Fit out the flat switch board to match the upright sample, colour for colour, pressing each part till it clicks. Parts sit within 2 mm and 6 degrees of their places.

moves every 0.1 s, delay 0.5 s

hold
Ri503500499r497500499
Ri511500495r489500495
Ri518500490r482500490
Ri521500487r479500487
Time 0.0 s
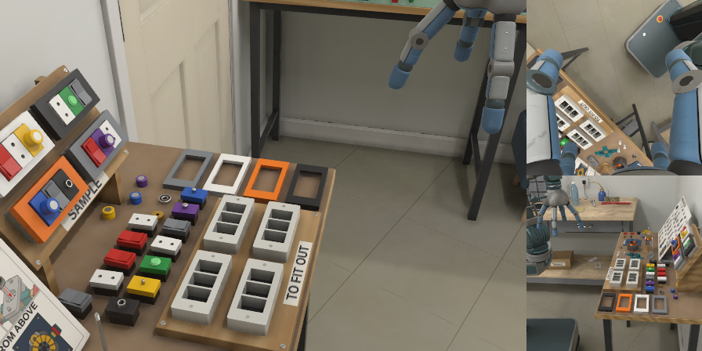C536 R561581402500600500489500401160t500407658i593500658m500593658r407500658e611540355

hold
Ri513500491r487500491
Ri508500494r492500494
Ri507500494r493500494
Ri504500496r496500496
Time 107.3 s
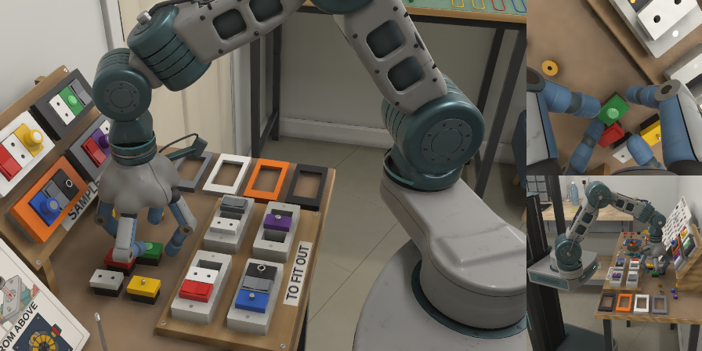C536 R454649401500600500484500401048t500467629i533500658m500534627r468500657e517549410

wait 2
Ri497500500r503500501
Ri496500500r503500500
Ri496500500r504500500
Ri496500499r505500499
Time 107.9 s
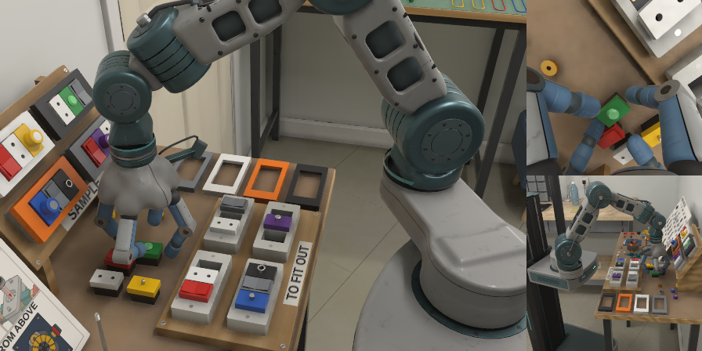C536 R454649401500600500484500401048t500467629i532500658m500534627r468500658e517549410

Ri495500499r505500499
Ri494500498r506500498
Rr507500498
Ri493500498
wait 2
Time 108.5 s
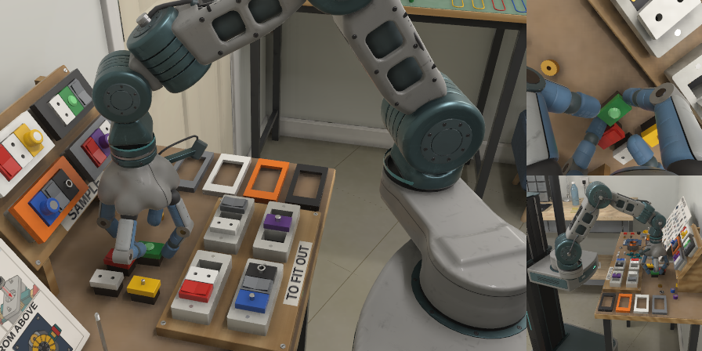C536 R454649401500600500484500401048t500467629i528500659m500534627r473500659e517549410

R504494501
R509487504
R520479510500501500500
R531475515500502500500
R538473518500503500500
R541473519500503500500
R540476518500503499500
R537480516500503499500
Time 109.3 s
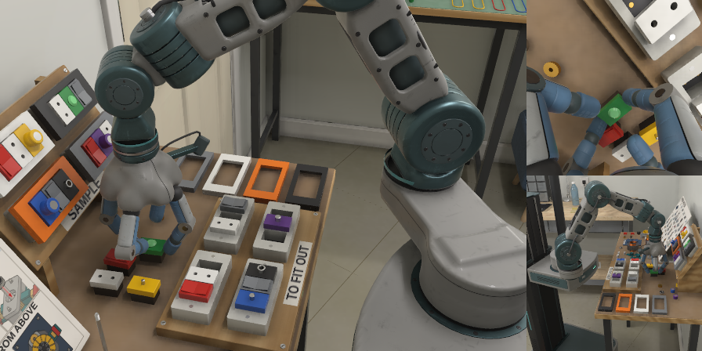C536 R456646402500600500484500401048t500467629i528500659m500534627r472500659e519548411

R529492513
R521505510500501499500
R511512506
R503513502
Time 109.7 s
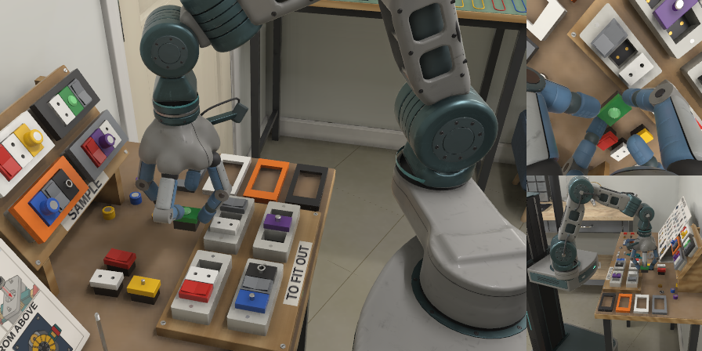C536 R470636409499600500481500402048t500467629i528500659m500534627r472500659e537541415

R500508500
R500503500
hold
hold
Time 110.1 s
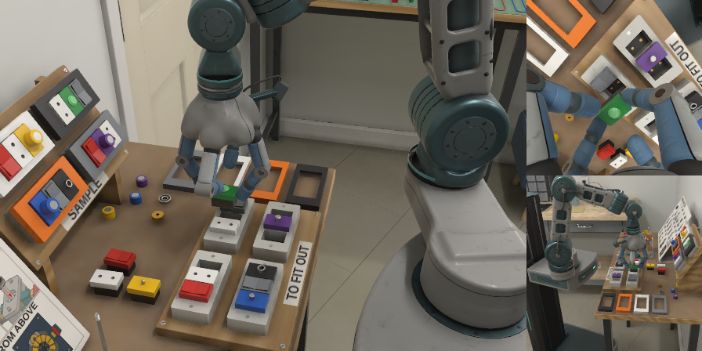C536 R483632415499600500478500403048t500467629i528500659m500534627r472500659e550539417

hold
R500504500
R500508500
R500510500
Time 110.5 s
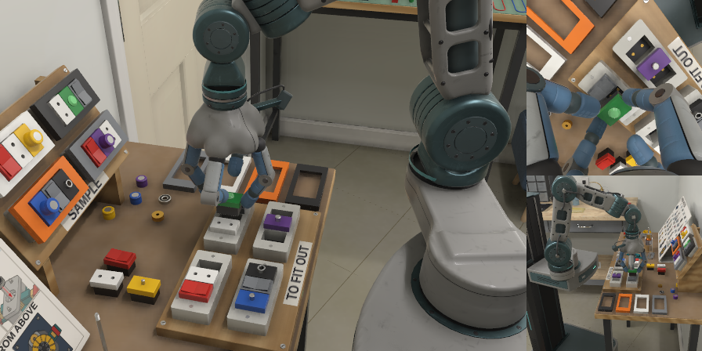C536 R484635415500600500478500403048t500467629i528500659m500534627r472500659e549539417

R500510500
R500510500
R500510500
R500507500
hold
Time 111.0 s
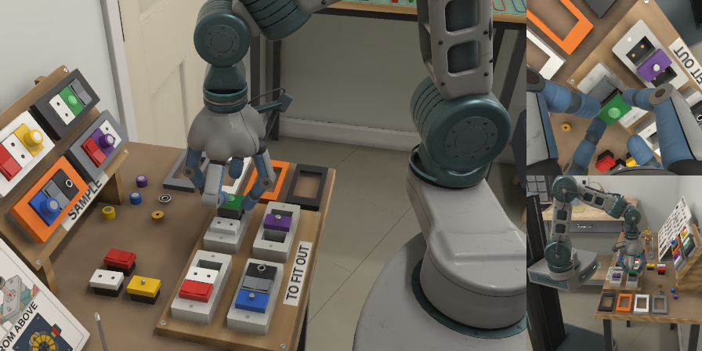C536 R484637415500600500478500403048t500467629i528500659m500534627r472500659e548539417

hold
hold
Ri503500500r497500500
R500501500
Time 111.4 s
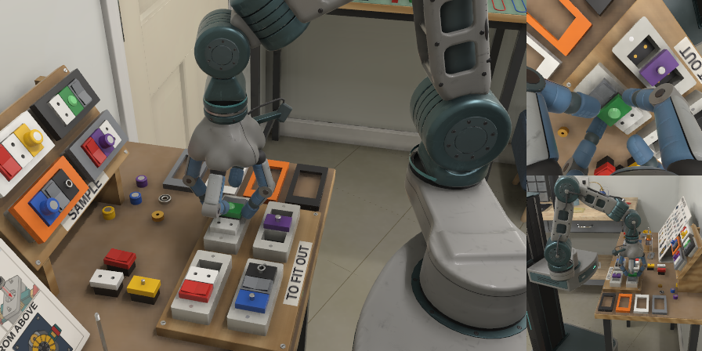C536 R484641415500600500478500403048t500467629i528500659m500534627r473500659e546540417

hold
Ri503500500r497500500
hold
Ri503500499r497500499
hold
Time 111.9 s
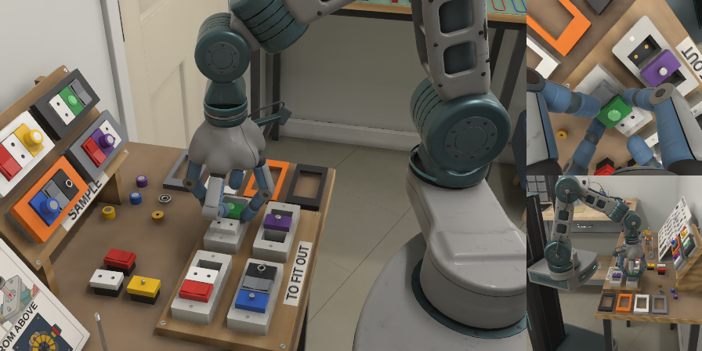C536 R484642415500600500478500403048t500467629i529500659m500534627r472500659e546540417

hold
Ri500500499r500500499
hold
hold
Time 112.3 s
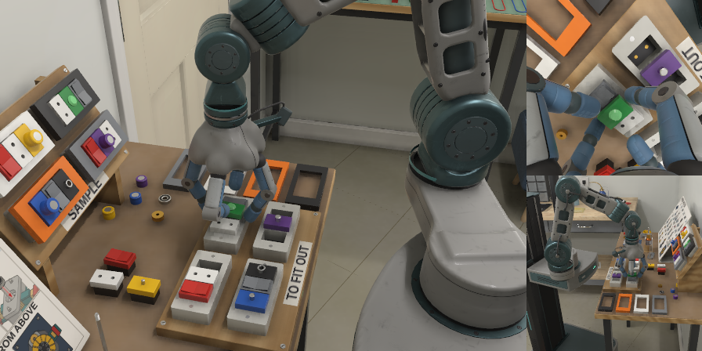C536 R484642415500600500478500403048t500467629i532500659m500534627r468500659e546540417

R500490500
R498482500
R489484502
R479492505
R479498505
R486502503e488506501
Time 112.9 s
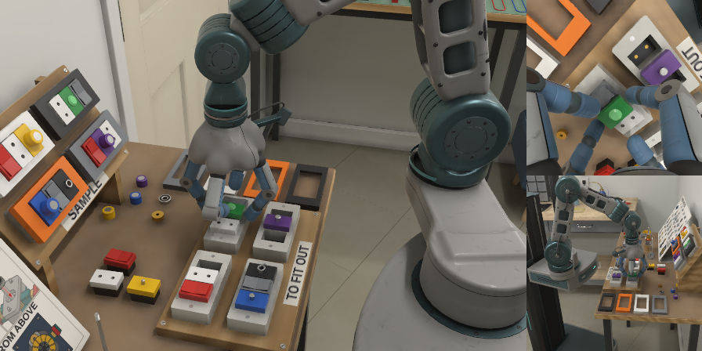C536 R484642415500600500478500403048t500467629i533500658m500534627r468500658e546540417

R495507501
R499513500
R500516500i502500501
R502516500i503500502
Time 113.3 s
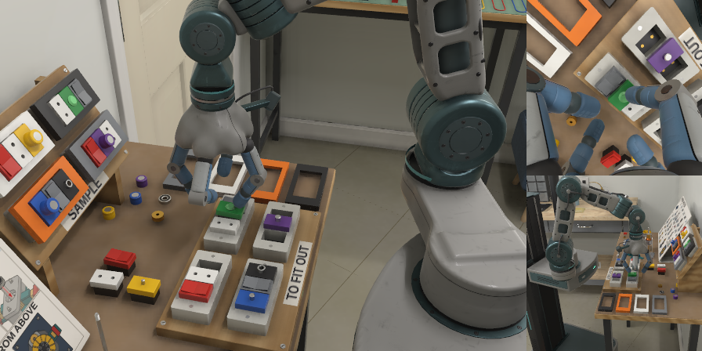C536 R478636416500600500478500403048t500467629i533500658m500534627r468500658e545540417

Ri504500503
Ri503500503
Ri503500503
Ri502500503
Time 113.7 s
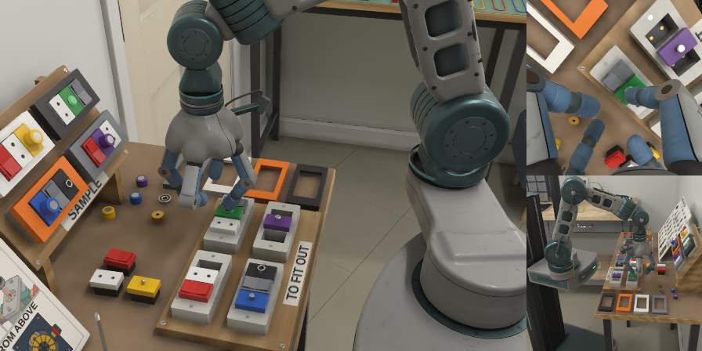C536 R476639417500600500478500403048t500467629i531500656m500534627r468500658e541542417

hold
R498506501i501500503
R498498501
R496494499
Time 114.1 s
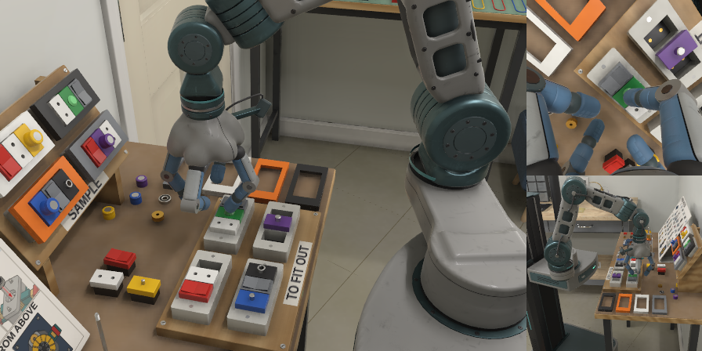C536 R477640417502600500478500403048t500467629i529500655m500534627r468500658e540542417

R494493495i504500503
R487496487i503500501
R476502478i502500500
R467507471i500500499
R463510467
R465510469
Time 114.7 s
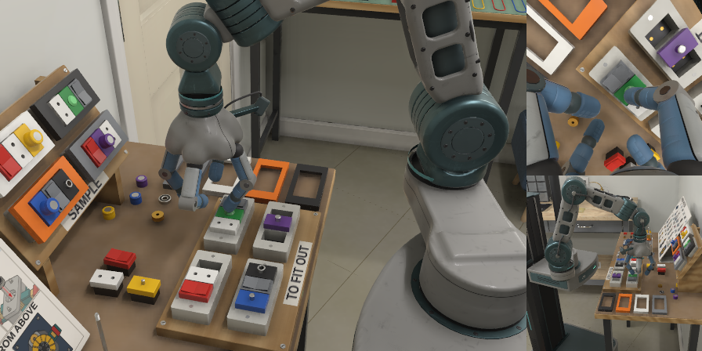C536 R476639417501600500477500403048t500467629i530500658m500534627r468500658e540542417

R469509473
R476507479
R483505485
R491503492
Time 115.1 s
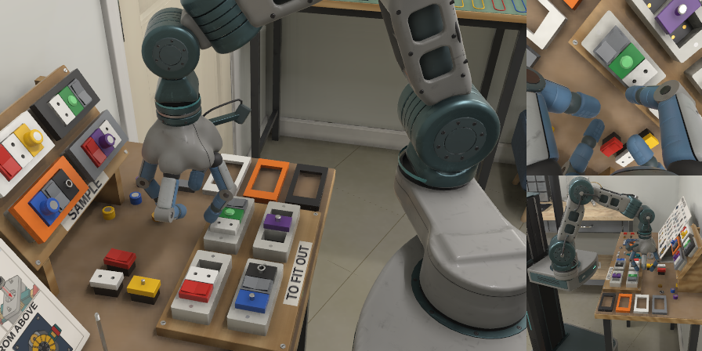C536 R467639408500600500478500403048t500467629i533500658m500534627r468500658e532543414

R496501497
hold
R500500500
hold
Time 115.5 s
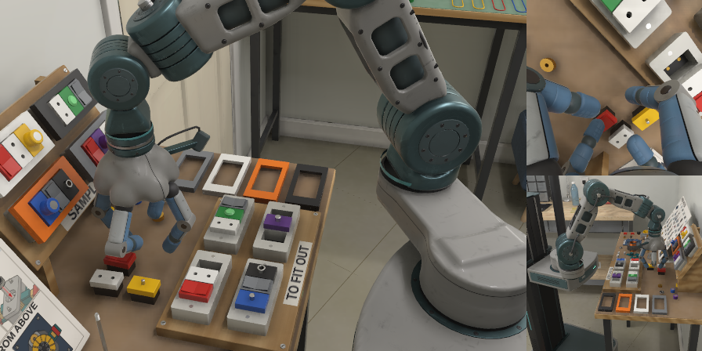C536 R454643397501600500478500403048t500467629i532500658m500534627r468500658e518547409

hold
hold
R500504500
R500507500
R500507500
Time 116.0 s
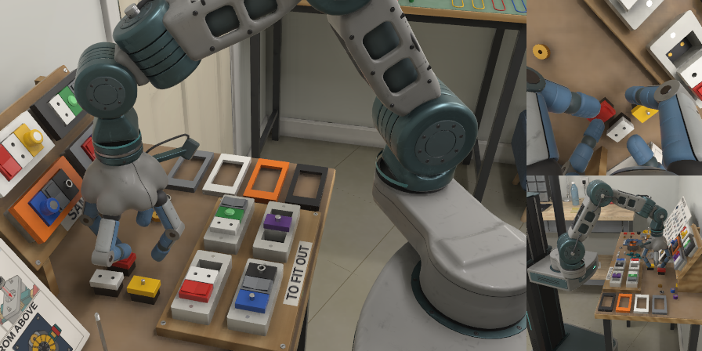C536 R452644395500600500477500403048t500467629i532500658m500534627r468500658e516548407

R501504500
R508503498
R515503496r498500501
R519502496
R518501497r500500501
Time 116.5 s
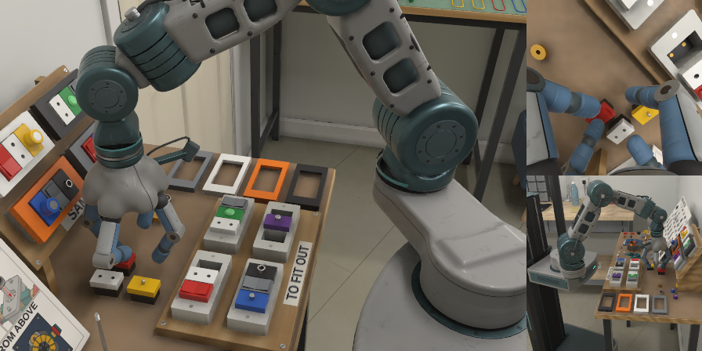C536 R452645395500600500478500403048t500467629i532500658m500534627r468500658e515548407

R511497498r502500501
R503493499r505500500
R491493502500501499500r503500500e496505501
R483497504500503499500r501500499
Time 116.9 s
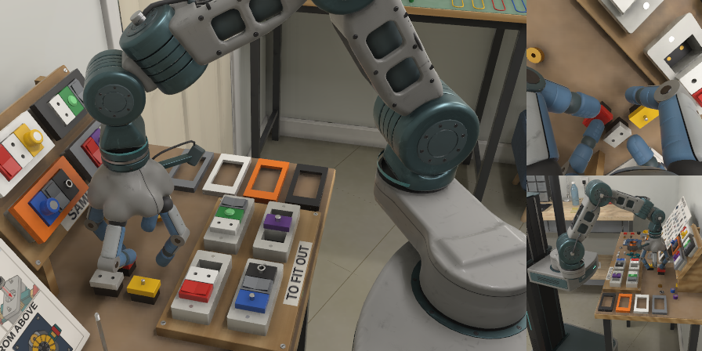C536 R454646394499600500477500403048t500467629i532500658m500534627r466500657e518548407

R481500505500503500500r499500499
R482500504500503500500
R489500502
hold
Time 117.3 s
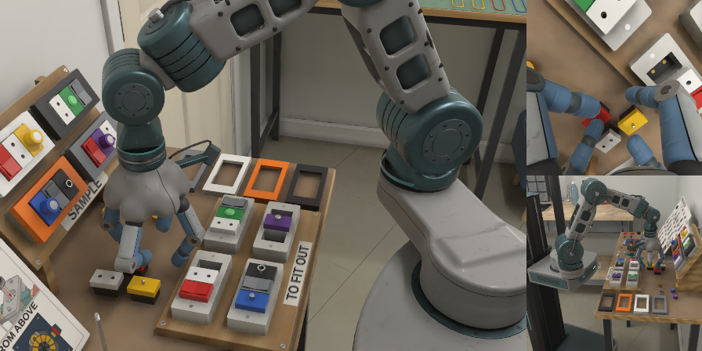C536 R459644393499600500478500403048t500467629i532500658m500534627r467500658e521546408

hold
hold
hold
R498503501
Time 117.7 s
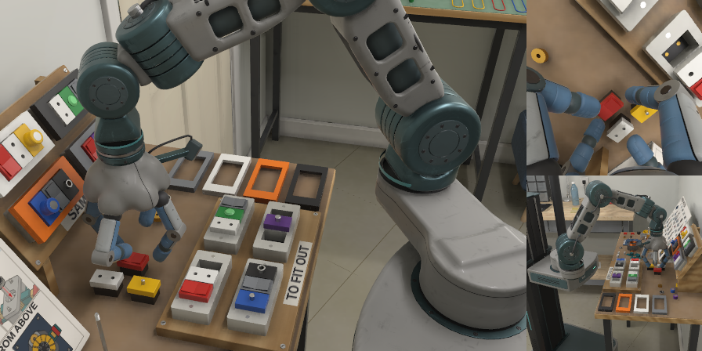C536 R451643395500600500474500404048t500467629i532500658m500534627r468500657e516549407

R496506502
R497509501
R499510500
R500509500
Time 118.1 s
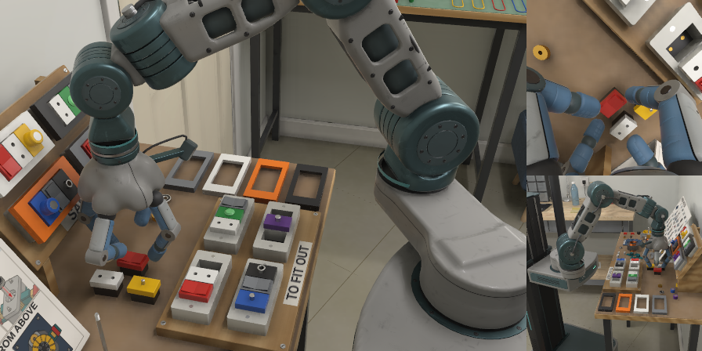C536 R450643395500600500473500404048t500467629i532500658m500534627r468500657e515549407

R500508500
R500505500
hold
hold
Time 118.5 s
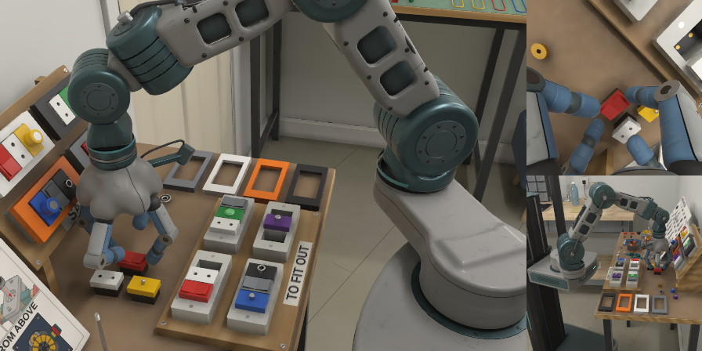C536 R449646395500600500473500404048t500467629i532500658m500534627r468500657e514550407

Ri497500501r503500501
hold
hold
Ri497500500r503500501
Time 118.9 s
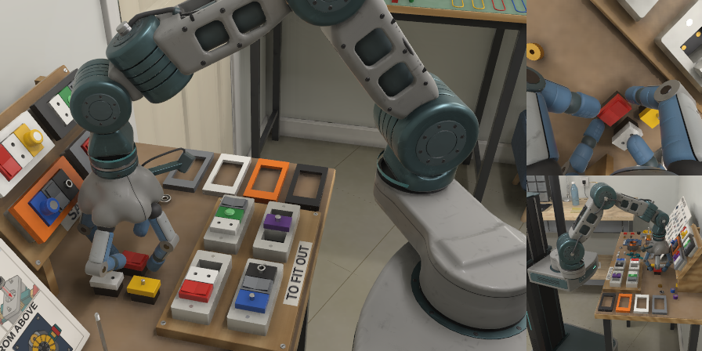C536 R449649395500600500473500404048t500467629i532500658m500534627r468500657e512551407

Ri496500500r503500500
Ri496500499r503500500
Ri495500499r504500499
Ri495500499
Ri494500498
Ri494500498
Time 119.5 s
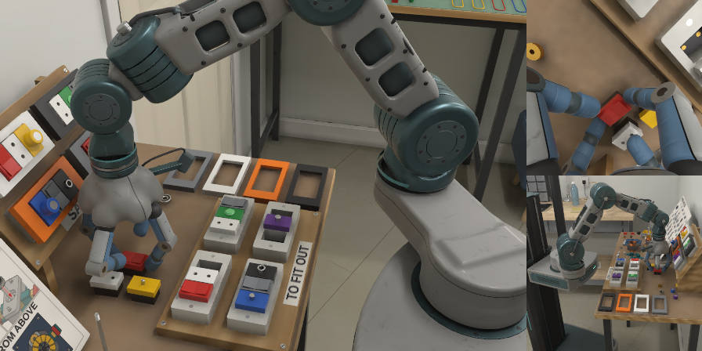C536 R449649395500600500473500404048t500467629i529500659m500534627r471500659e513551407

Ri493500498
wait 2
R504493499
R508486498
R514481497
R519481496
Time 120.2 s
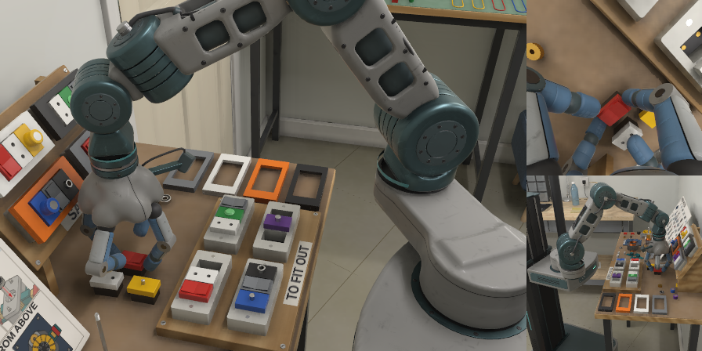C536 R449649395500600500473500404048t500467629i527500659m500534627r471500659e513551407

R520484496500499500500
R520486497
R528486500
R539485503500499499500
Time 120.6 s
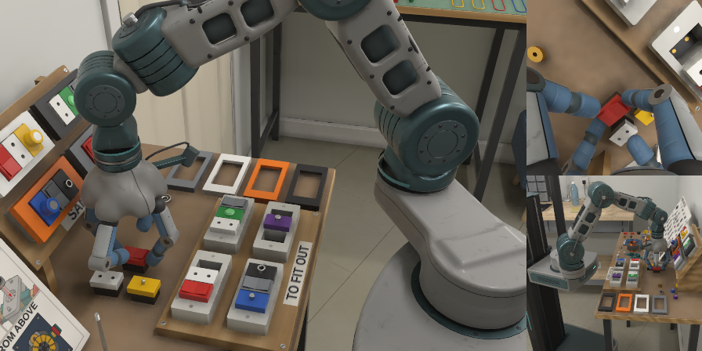C536 R451645395500600500473500404048t500467629i526500659m500534627r471500659e515550407

R548489508
R551494513500498499500
R552498516
R551499517
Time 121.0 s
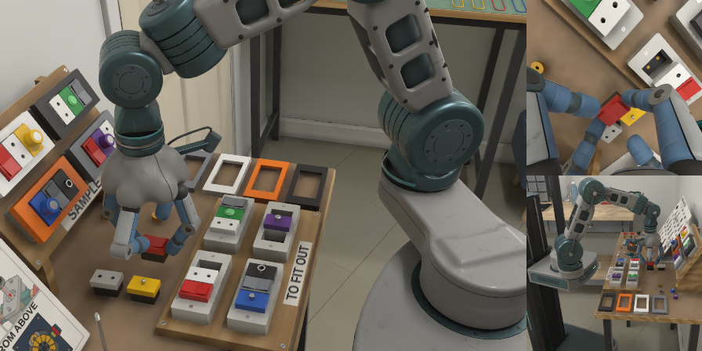C536 R460639393499600501474500403048t500467629i526500659m500534627r471500659e524545408

R546500515500499499500
R539501513
R527502509500499499500
R517503506
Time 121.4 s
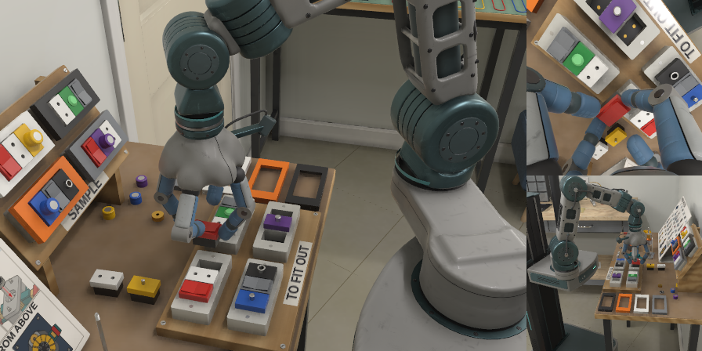C536 R480635397499600501476501403048t500467629i526500659m500534627r471500659e541540412

R508502503
hold
hold
hold
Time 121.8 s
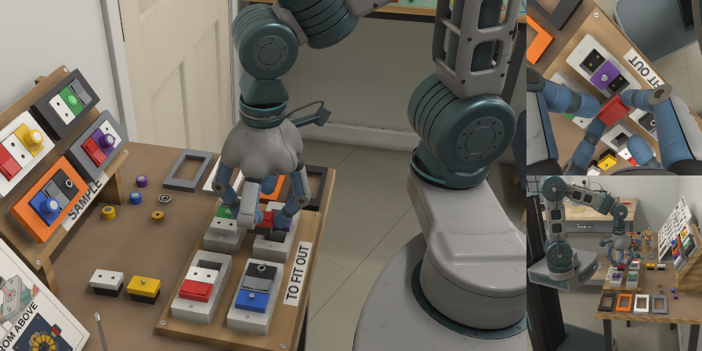C536 R498635403499600501477501403048t500467629i526500659m500534627r471500659e560538416

R500504500499500500500
R500509500
R500510500
R500510500
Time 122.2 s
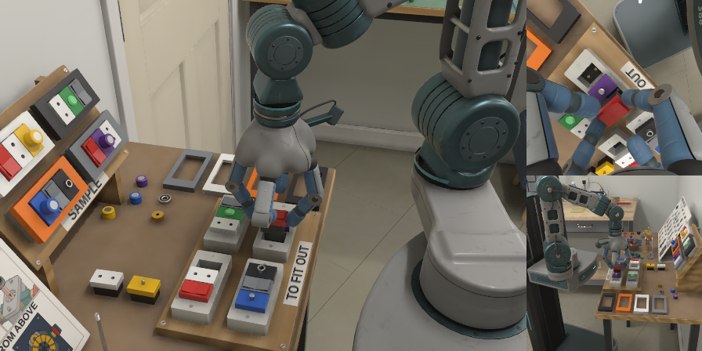C536 R501635404500600501477501403048t500467629i526500659m500534627r471500659e564537417

R500511500
R500511500
R499508501i495500498r505500499
hold
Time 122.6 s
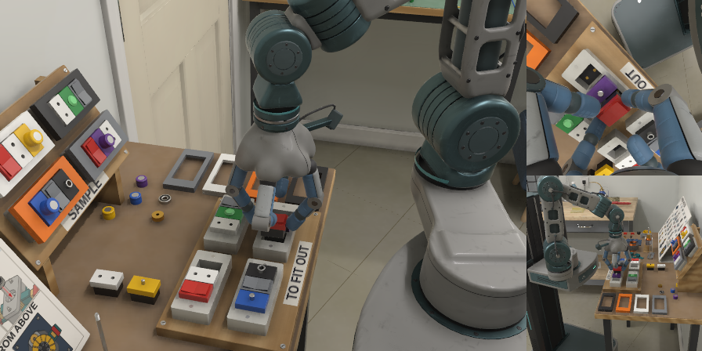C536 R501638404500600500477500403048t500467629i526500659m500534627r471500659e563538416

Rr504500499
Ri494500498r504500499
hold
R499500500i504500500r497500500
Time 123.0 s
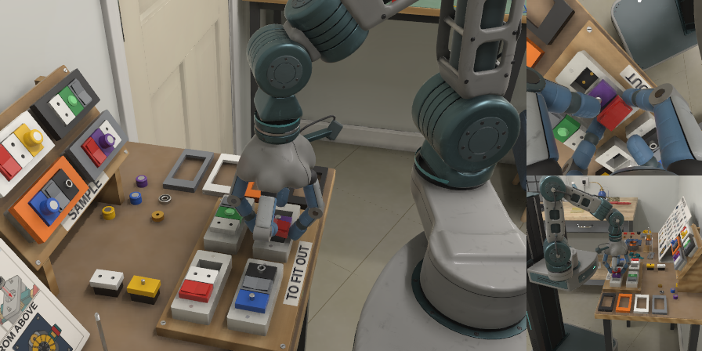C536 R502642404500600500477500403048t500467629i527500659m500534627r473500658e561538416

Ri503500500
hold
Ri501500500r497500499
Ri499500500r497500500
Rr496500500
